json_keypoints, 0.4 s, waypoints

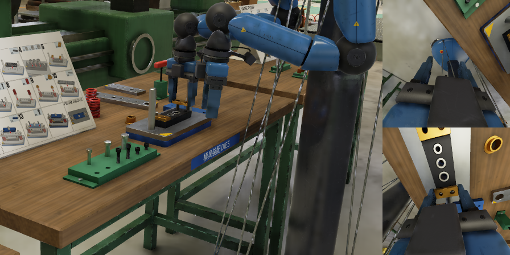R 254 -225 84, 0 0 -100, 63 -78 0, 56. L 299 81 147, 4 -3 -100, -25 -97 2, 65. Base. Camera 863 1323 529, -37 -88 -30, -93 36 7
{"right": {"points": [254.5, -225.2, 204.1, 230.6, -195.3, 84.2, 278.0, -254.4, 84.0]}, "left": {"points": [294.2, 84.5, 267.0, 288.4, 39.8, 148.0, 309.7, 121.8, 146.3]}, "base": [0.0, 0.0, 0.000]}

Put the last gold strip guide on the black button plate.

{"right": {"points": [254.5, -225.4, 187.6, 233.6, -199.3, 67.7, 274.8, -250.7, 67.5]}, "left": {"points": [294.4, 84.5, 267.0, 288.5, 39.8, 147.9, 309.8, 121.9, 146.3]}, "base": [0.0, 0.1, 0.001]}
